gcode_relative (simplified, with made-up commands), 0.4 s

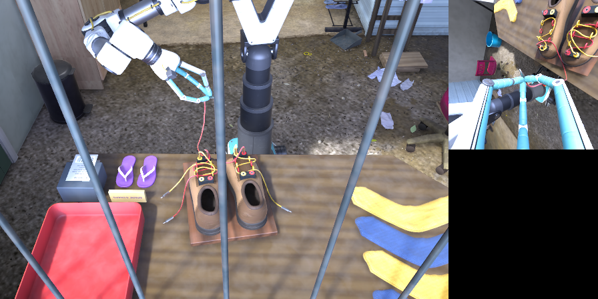R 331 -236 1074, 0 68 -73, -24 -71 -66, 1, tips 0 -5 199, 8 5 199, -6 3 199. Base. Camera 1298 -304 1835, -69 8 -72, 14 99 -2

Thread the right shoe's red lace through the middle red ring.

G91 G1 X17.3 Y15.9 Z-28.9 A-8.4 B1.4 C-1.6 S0.0
